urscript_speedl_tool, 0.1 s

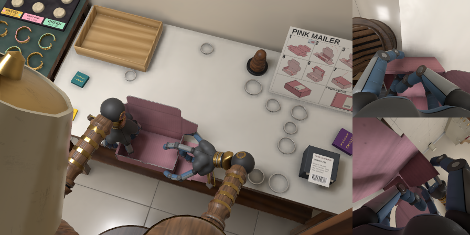R -23 1454 497, -86 44 27, -42 -90 13, 6, tips 0 35 121, 79 -2 179, 0 60 179, -88 2 178. L -222 1460 557, 0 100 1, -47 -1 88, 0, tips 0 -35 122, 39 0 182, 0 -34 179, -33 0 179. Base. Camera 2301, -1 91 41, 100 1 0

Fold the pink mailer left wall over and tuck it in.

speedl(in_tool([0.007, -0.031, -0.120, 0.19, 0.03, -0.06]), a=5) # right
rq_move(247) # right
set_thumb([0.000, 0.000, 0.000]) # right
set_index([0.000, 0.000, 0.000]) # right
set_middle([0.000, 0.000, 0.000]) # right
set_ring([0.000, 0.000, 0.000]) # right
speedl(in_tool([0.000, 0.000, 0.000, 0.00, 0.00, 0.00]), a=5) # left
rq_move(255) # left
set_thumb([0.000, 0.000, 0.000]) # left
set_index([0.000, 0.000, 0.000]) # left
set_middle([0.000, 0.000, 0.000]) # left
set_ring([0.000, 0.000, 0.000]) # left
set_base([0.000, 0.000, 0.00])
